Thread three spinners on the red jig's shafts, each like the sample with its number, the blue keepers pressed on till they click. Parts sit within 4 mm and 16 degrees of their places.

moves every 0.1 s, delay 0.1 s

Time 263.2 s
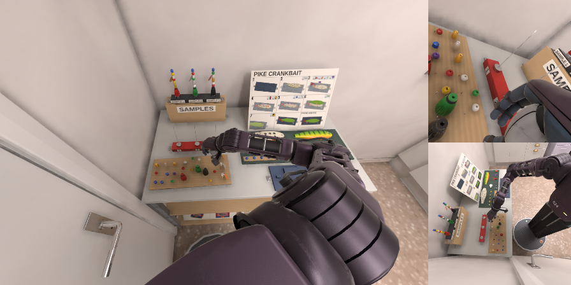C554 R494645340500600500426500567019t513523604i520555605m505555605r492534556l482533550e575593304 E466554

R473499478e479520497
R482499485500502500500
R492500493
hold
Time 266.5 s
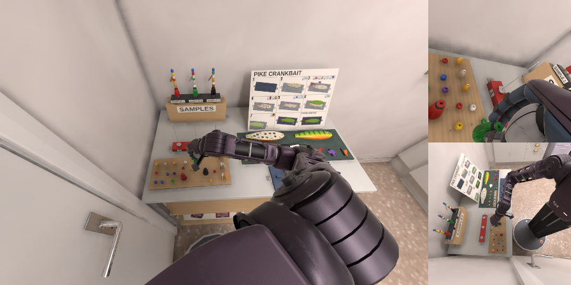C554 R482633331500600500430500571010t513528605i520550605m505551605r492534552l482533547e565600306 E466554

R497452525e499457534
R496460536e498458529
R495470545e496463523
R495482548e493477515
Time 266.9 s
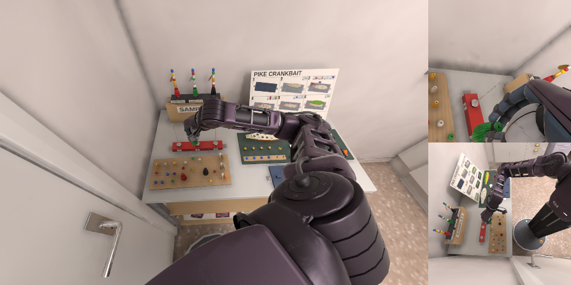C554 R481614344501600500430500571010t513528605i520550605m505551605r492534552l482533547e564583320 E466554

R495491545
R496497533
R498499521
R499500509
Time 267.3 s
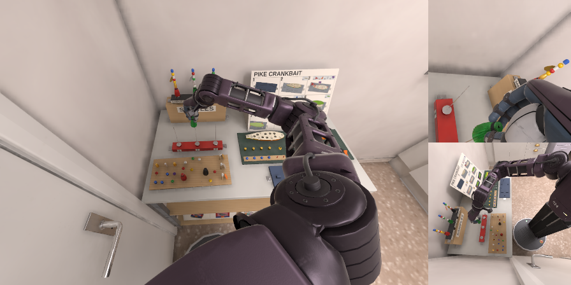C554 R479611361501600499430501571010t513528605i520550605m505551605r492534552l482533547e559577325 E466554

hold
hold
hold
hold
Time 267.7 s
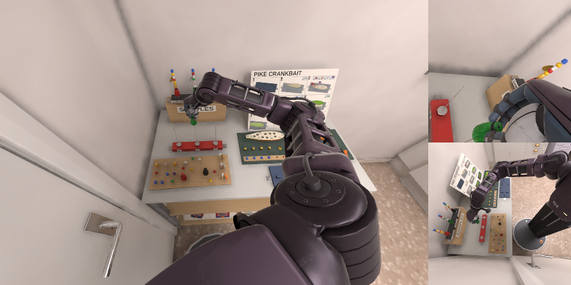C554 R479611363500600500430500571010t513528605i520550605m505551605r492534552l482533547e558577325 E466554

hold
R500499498
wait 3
R500502499
R500504500
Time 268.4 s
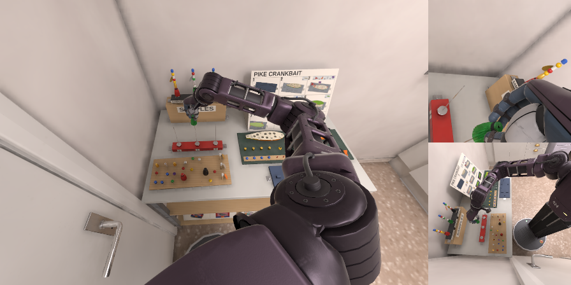C554 R479611363500600500430500571010t513528605i520550605m505551605r492534552l482533547e559577325 E466554

R500506500
R499507500
R499506499
R499505499
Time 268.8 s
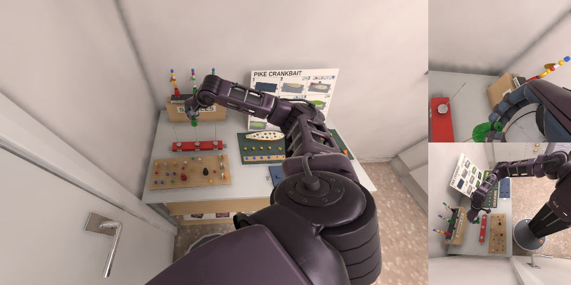C554 R479613363500600500430500571010t513528605i520550605m505551605r492534552l482533547e559578325 E466554

R500505499
R500505499
hold
hold
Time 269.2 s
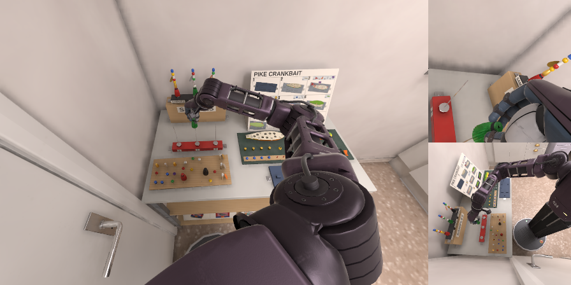C554 R479616363500600500430500571010t513528605i520550605m505551605r492534552l482533547e559579324 E466554

hold
R499506499
R499513499500499501500
R499519498
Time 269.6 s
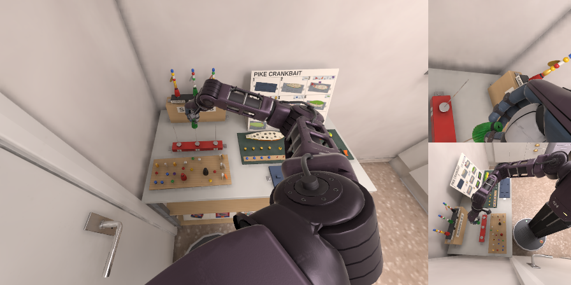C554 R479617363500600500430500571010t513528605i520550605m505551605r492534552l482533547e559579324 E466554

R499522498
R499525499
R498524499
R499521499
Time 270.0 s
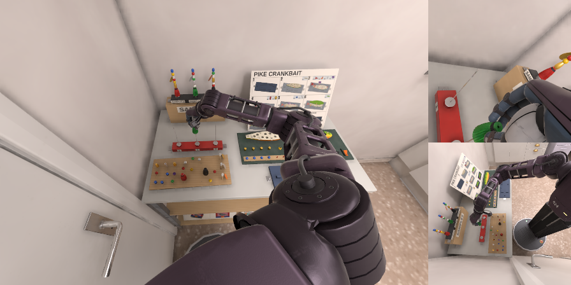C554 R479626363500600500429500570010t513528605i520550605m505550605r492534552l482533547e558583322 E466554

R499515499
R499508499i500499500r500501499
hold
hold
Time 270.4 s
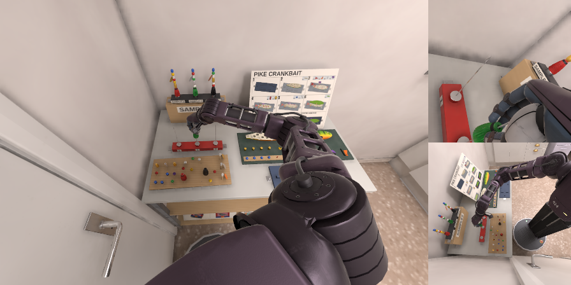C554 R479633363500600500429500570010t513527605i520550605m505550605r492534552l482533547e558586321 E466554

Rt500505499m500498499
R499498499t500501500i500499500m500499500
R499497499t500499500i500501500m500501500
R499494499t500497500i500504500m500503500
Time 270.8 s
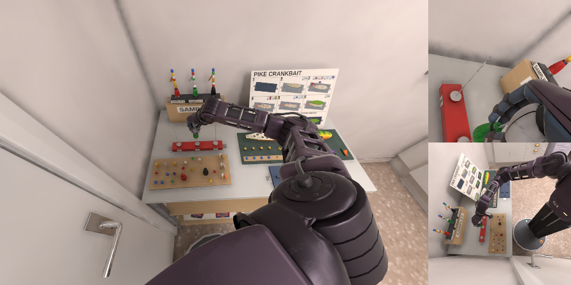C554 R479633363500600500429500570011t513527605i520550605m505551606r492535551l482533547e558586321 E466554

R500485499t500496500i500505500m500505500
R500475498i500503500m500504500
R502464493i500502500r500500502l500500501
R505459485500499499500r500499503
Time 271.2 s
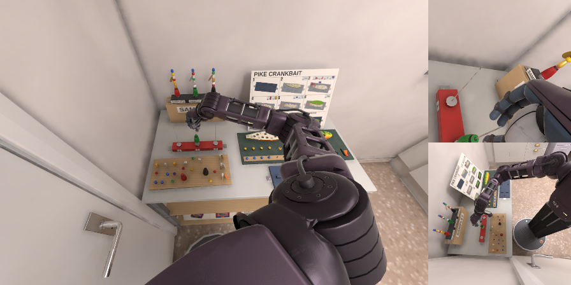C554 R479625363499600500429500570019t513523605i520554605m505555606r492535551l482533547e558584322 E466554

R510474470500498499500
R515496455500498500500t500500499r500500502l500500501e527489491
R517515450500497500500r500500502l500500501e528495486
R516527451l500500501
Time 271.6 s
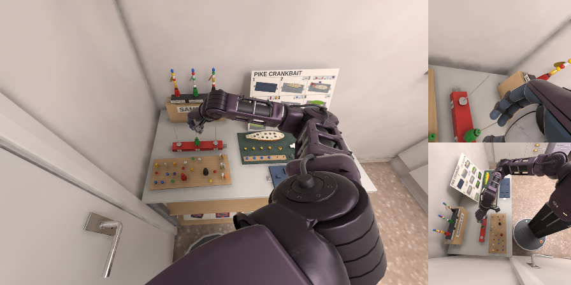C554 R484617349500600501427499569020t513523605i520555605m505555606r492534554l482533548e566578321 E466554

R514535456499497500500l500500501
R512539461499497500500l500500501
R509542470499498500500
R506542479500498499500
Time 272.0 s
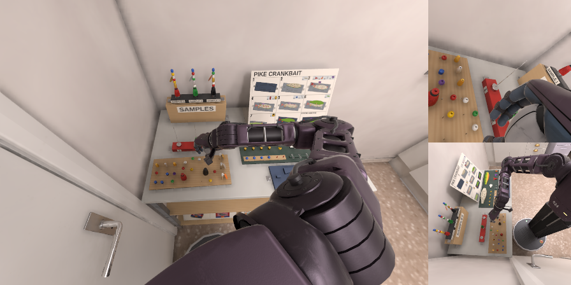C554 R490633331500600500425500566020t513523604i520555605m505555606r492534556l482533549e575580314 E466554

R503533489500498499500
R501521496
R500510499
R499503499
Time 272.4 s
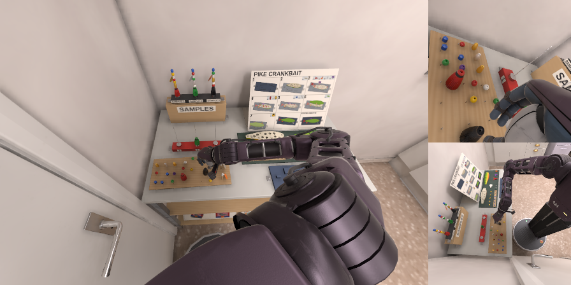C554 R492645327500600500423500564020t513523604i520555605m505555606r492534556l482533550e575586310 E466554

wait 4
R499499500
hold
hold
R499500500
hold
hold
R499504498
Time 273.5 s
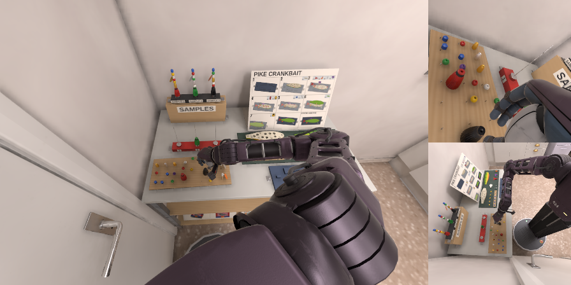C554 R491645328500600500423500564020t513523604i520555605m505555606r492534556l482533550e575586310 E466554

R498508497
R497514497
R497518497
R498516498
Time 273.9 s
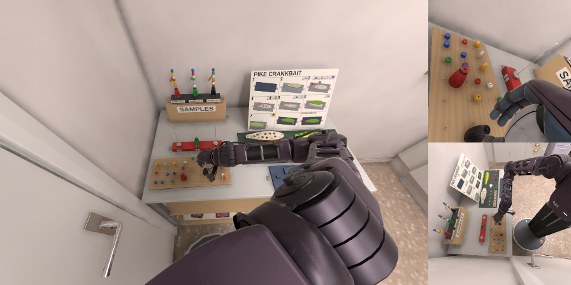C554 R491649327500600500423500564020t513523604i520555605m505555606r492534556l482533550e574589309 E466554

R499509499
R499504499
hold
hold
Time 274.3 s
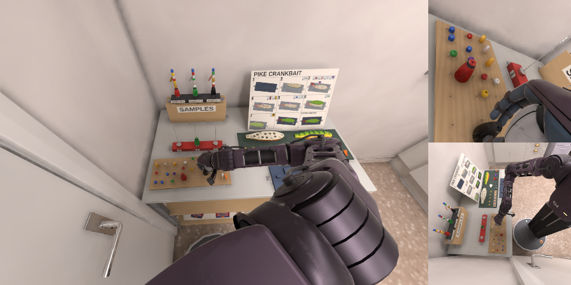C554 R491653327500600500423500564020t513523604i520555605m505555606r492534556l482533550e573591308 E466554

hold
Rt500504500i500495500m500494499
hold
Rm500495500
Rt500503500i500495500m500496500
